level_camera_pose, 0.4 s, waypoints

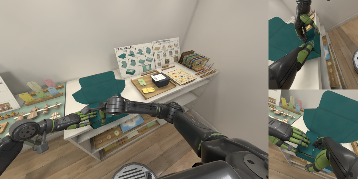R -188 469 269, -30 94 -16, -42 2 91, 74, tips 15 2 125, 21 91 125, 4 91 126, -13 91 121, -27 89 109. L -301 514 219, 8 99 8, -69 12 -71, 29, tips 55 -104 74, 27 -143 97, 4 -153 103, -18 -145 97, -40 -123 85. Base. Camera 1403, 0 69 73, 100 0 0
R453617317470594484458502591074t500500500i500500500m500500500r500500500l500500500 L425628305508599508431512429029t500500500i500500500m500500500r500500500l500500500 B500500500

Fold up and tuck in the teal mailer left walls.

R453622317470594483458502591074l499503498 L419628305512599511429517432028t501500499i500499499m501502501r500501500
